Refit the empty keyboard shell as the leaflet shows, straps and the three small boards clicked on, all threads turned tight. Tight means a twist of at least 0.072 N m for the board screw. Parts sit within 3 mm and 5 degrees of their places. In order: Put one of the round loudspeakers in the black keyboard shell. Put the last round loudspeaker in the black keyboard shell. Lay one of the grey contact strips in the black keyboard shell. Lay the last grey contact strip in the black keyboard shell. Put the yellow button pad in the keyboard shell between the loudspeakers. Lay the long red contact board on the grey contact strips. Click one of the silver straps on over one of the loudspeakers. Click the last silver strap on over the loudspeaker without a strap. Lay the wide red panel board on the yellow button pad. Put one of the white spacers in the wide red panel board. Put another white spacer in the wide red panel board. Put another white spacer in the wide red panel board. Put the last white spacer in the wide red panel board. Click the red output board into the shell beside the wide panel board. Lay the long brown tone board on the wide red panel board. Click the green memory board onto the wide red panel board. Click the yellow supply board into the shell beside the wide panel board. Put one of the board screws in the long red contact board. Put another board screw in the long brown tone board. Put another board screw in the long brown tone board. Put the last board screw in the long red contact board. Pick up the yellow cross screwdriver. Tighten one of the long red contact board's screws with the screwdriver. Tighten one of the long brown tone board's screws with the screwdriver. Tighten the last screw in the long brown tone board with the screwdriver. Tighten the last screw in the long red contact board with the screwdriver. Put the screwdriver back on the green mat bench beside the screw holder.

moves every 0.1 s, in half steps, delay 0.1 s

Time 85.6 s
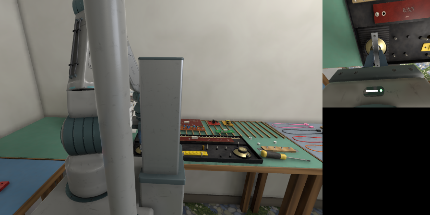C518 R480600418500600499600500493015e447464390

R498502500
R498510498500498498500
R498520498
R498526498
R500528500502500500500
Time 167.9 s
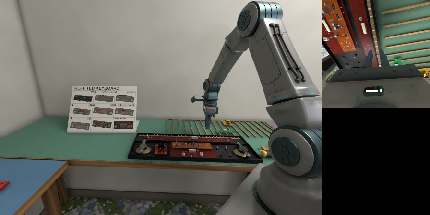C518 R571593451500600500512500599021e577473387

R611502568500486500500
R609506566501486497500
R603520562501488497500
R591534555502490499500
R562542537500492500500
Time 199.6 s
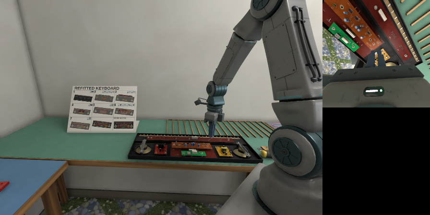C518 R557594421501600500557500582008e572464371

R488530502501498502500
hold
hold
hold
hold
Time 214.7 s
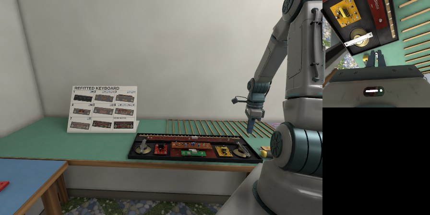C518 R604589427500600500532500595008e594463369

R359500519
R360500521
R360500521501502502500
R360500521
R359500519
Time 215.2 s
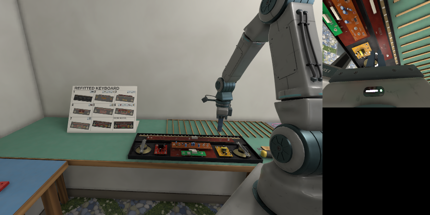C518 R569589432500600500534500594008e581465373

R359498519
R359498519501502502500
R360498521
R360500521
R360500521500502500500
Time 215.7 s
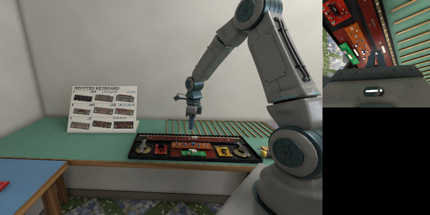C518 R533589437500600500535500594008e565471380

R359500519
R361500518501502502500
R364504520
R372520519
R386536517
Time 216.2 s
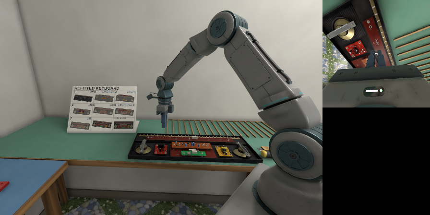C518 R499591442500600500536500593008e547482387

R421548510
R458548507501502502500
R486534502
R496514501
hold
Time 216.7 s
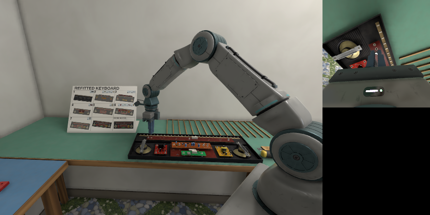C518 R488600444499600500537500593008e539492391

hold
hold
R501512502
R501524502498500501500
R501530502
R501524502
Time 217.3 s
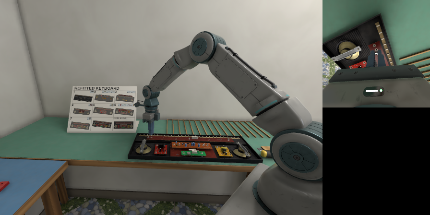C518 R488603444499600499537501593008e539494392

R500518500500500500500
R500516500
R500512500
hold
hold
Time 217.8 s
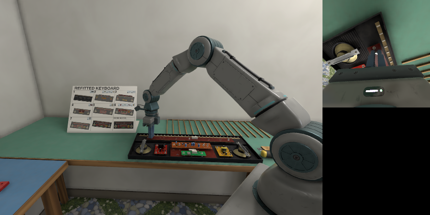C518 R488607444499600499537501593008e538495393

R501502502500500500510
R501502502500500500507
hold
R500498500
hold
hold
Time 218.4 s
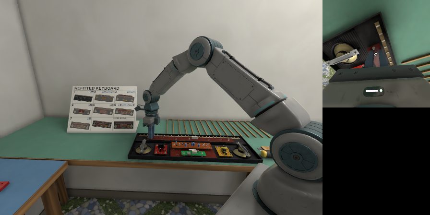C518 R488607444499600499537501593015e538496393

hold
R499478498
R506456498
R532436490499498496500
R568432483497498490500
R601448475495498485500
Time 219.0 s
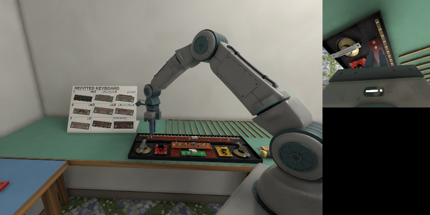C518 R494596442502600498536501593015e543488389

R622470468494496481500
R632492465492496482500
R634498466492496482528
R636500466493496479500
R633500464493494479500
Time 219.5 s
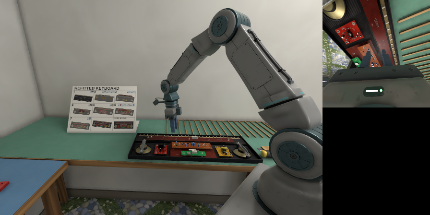C518 R526592434517598493533501594043e554476383

R633500464493496479500
R634500466493496479500
R635500468493496479500
R634500466494496481500
R634500466496496480500
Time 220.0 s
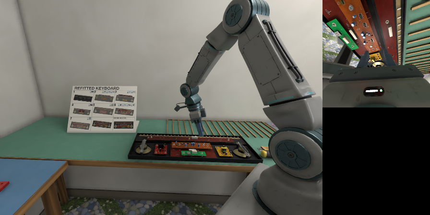C518 R559592425534594489529501596043e562470378

R634498466495494478500
R632498467495494478500
R634498466495496478500
R634498466496496480500
R632498467495496478500
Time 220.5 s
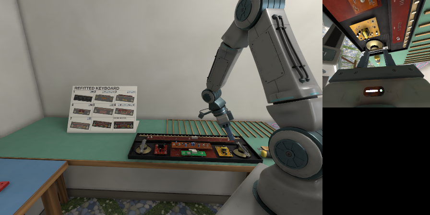C518 R593592416549586487525500597043e569467375

R630500468495496478500
R630502468496496480500
R625514469497496482500
R611526474497496482500
R575538485498496486500
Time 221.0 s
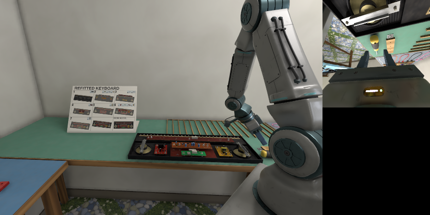C518 R624594408563577486522500598043e572469380

R542540493500498492500
R514528498
R504512499
hold
hold
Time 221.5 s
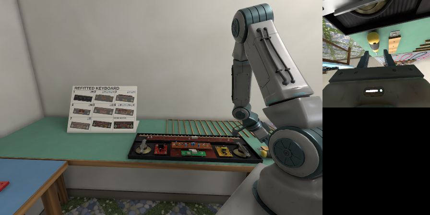C518 R629600406565574486521500598043e570474386

hold
R499512498
R498524494
R499536496
R499538498
R500536500
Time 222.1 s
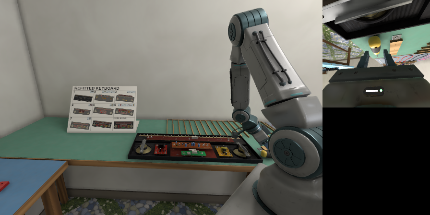C518 R629605405565574486521500598043e567479392

R500530500
R500518500
hold
hold
R500500500500498500460
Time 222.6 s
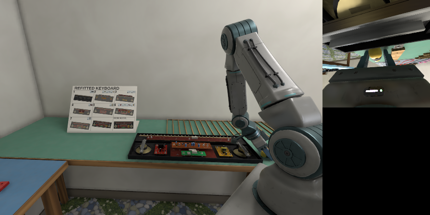C518 R629610405565574486521500598043e566483395

R500500500500498500460
R500500500500500500462
hold
hold
hold
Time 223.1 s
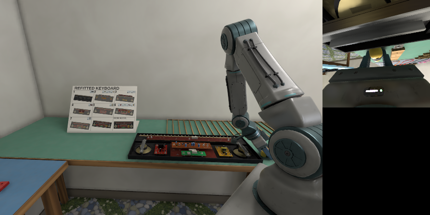C518 R629610405565574486521500598033e566483395

R500476500
R498448501501500502500
R490416501503500518500
R478396505506500534500
R473384506508500546500
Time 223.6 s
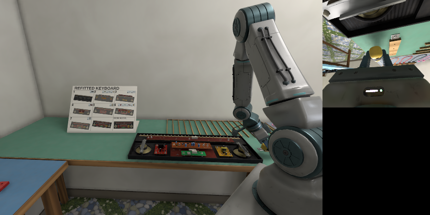C518 R627596406557582488520500598033e576468378

R471386507509500556500
R469388510510500566500
R478396511513500574500
R487406511516500577500
R499418511516498579500
